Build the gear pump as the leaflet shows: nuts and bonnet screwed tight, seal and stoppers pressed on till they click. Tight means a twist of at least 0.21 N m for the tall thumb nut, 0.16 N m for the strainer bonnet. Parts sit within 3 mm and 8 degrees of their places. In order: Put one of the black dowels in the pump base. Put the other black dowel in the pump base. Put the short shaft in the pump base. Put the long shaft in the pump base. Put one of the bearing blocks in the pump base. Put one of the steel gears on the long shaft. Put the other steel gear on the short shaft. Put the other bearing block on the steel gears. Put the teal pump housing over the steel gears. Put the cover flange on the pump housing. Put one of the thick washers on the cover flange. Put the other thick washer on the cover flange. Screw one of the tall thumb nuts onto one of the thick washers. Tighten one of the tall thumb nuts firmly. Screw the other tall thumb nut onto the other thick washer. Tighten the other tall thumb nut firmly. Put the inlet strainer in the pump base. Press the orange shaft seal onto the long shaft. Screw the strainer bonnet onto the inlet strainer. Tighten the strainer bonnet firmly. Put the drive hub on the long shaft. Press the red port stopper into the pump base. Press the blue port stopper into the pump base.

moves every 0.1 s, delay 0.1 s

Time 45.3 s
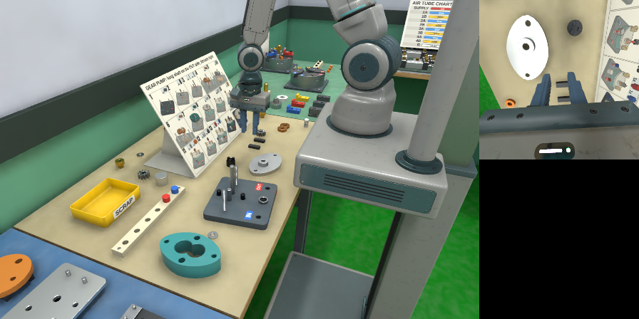C531 R505613472500600500407500538026e533471470

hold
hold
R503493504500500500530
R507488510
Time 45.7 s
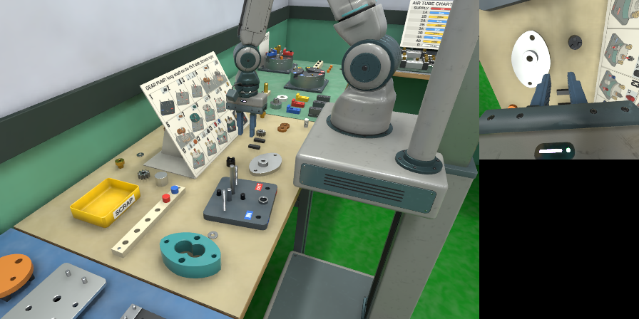C531 R505611473500600500407500538043e534470470

R516492525500501500500
R524502539500502500500
R530509548500502500500
R533513552500502500500
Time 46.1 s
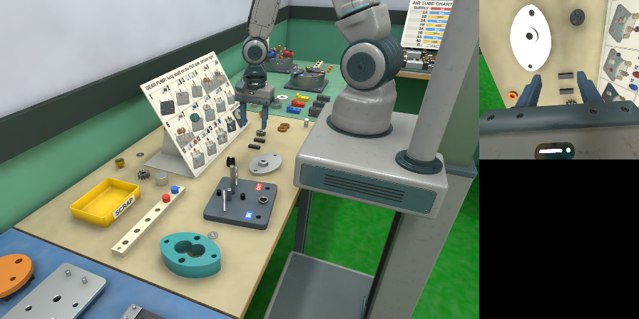C531 R516612489500600500408500540056e541469479

R534514553500503500500
R534515554500503500500
R533515554501503500500
R533515553501503500500
